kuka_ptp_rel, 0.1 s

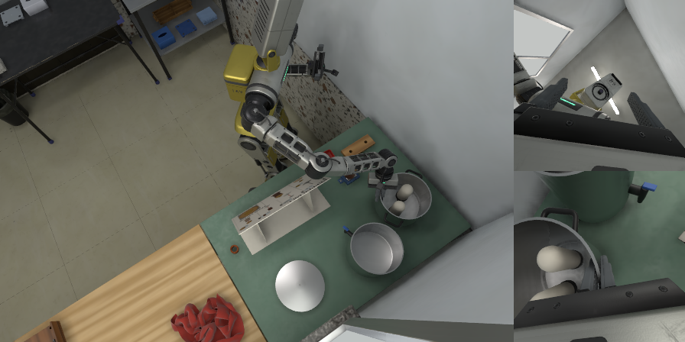R joints 77 24 -95 55 -123 84 121, 595 -296 108, 13 -48 -87, -99 -14 -7, 7. L joints -31 -3 7 128 -28 82 3, 220 148 366, 10 -47 88, -10 87 47, 110. Torso joints 463. Base. Camera 365 -840 1525, -20 35 -92, 95 29 -10

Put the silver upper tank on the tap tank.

R: PTP_REL {A1 1.93, A2 0.68, A3 -0.11, A4 1.52, A5 1.22, A6 1.97, A7 0.44}
R: GRIP(0.0)
L: PTP_REL {A1 -0.03, A2 -0.01, A3 -0.02, A4 -0.15, A5 -0.01, A6 0.16, A7 -0.10}
SET_torso({t1 0.9})
